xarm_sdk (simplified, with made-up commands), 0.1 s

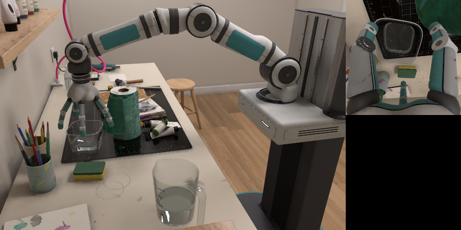R 762 -52 128, 0 0 -100, -50 87 0, 158, tips 0 -90 147, 85 -28 147, 53 73 147, -53 73 147, -85 -28 147. Camera 670 959 602, -19 -89 -42, -98 21 0
arm.set_servo_cartesian([762.2, -51.6, 127.5, -180.0, -0.1, -150.1])
arm.set_gripper_position(850)
arm.move_thumb(0.0, -89.8, 146.7)
arm.move_index(85.5, -27.9, 146.7)
arm.move_middle(52.8, 72.8, 146.7)
arm.move_ring(-52.8, 72.8, 146.7)
arm.move_little(-85.5, -27.9, 146.7)

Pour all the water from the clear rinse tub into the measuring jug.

arm.set_servo_cartesian([773.2, -73.3, 108.4, -180.0, 0.0, -150.1])
